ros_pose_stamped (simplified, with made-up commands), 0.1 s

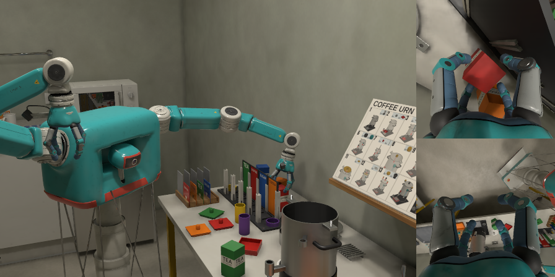R 312 -393 478, 0 0 -100, 0 100 0, 60, tips 0 -37 123, 36 0 123, 0 36 123, -36 0 123. L 468 572 106, -15 -24 -96, -50 -82 28, 69, tips 0 41 124, 41 0 124, 0 -41 124, -41 0 124. Base. Camera 1253 -1088 784, -56 79 -24, 82 57 -2
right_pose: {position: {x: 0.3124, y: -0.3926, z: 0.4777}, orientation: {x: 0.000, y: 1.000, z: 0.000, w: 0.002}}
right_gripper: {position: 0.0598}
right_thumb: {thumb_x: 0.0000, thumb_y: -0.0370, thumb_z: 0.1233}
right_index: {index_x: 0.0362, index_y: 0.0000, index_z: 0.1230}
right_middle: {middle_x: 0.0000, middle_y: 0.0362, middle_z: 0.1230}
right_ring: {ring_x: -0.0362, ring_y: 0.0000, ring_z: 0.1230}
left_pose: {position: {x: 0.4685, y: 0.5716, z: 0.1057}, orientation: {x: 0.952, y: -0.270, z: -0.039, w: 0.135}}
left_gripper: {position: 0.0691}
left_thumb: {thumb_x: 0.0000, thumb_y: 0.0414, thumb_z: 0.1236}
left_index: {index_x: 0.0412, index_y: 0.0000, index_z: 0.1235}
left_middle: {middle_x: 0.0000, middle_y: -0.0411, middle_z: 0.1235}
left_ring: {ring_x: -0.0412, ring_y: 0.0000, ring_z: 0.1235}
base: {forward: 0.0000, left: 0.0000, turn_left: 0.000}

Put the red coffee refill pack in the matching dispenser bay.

right_pose: {position: {x: 0.3122, y: -0.3926, z: 0.4778}, orientation: {x: 0.000, y: 1.000, z: 0.000, w: 0.002}}
right_gripper: {position: 0.0595}
right_thumb: {thumb_x: 0.0000, thumb_y: -0.0367, thumb_z: 0.1236}
right_index: {index_x: 0.0365, index_y: 0.0000, index_z: 0.1231}
right_middle: {middle_x: 0.0000, middle_y: 0.0365, middle_z: 0.1231}
right_ring: {ring_x: -0.0365, ring_y: 0.0000, ring_z: 0.1231}
left_pose: {position: {x: 0.4688, y: 0.5711, z: 0.0943}, orientation: {x: 0.953, y: -0.270, z: -0.038, w: 0.135}}
left_gripper: {position: 0.0601}
left_thumb: {thumb_x: 0.0000, thumb_y: 0.0360, thumb_z: 0.1236}
left_index: {index_x: 0.0362, index_y: 0.0000, index_z: 0.1235}
left_middle: {middle_x: 0.0000, middle_y: -0.0361, middle_z: 0.1235}
left_ring: {ring_x: -0.0362, ring_y: 0.0000, ring_z: 0.1235}
base: {forward: 0.0000, left: 0.0000, turn_left: 0.001}
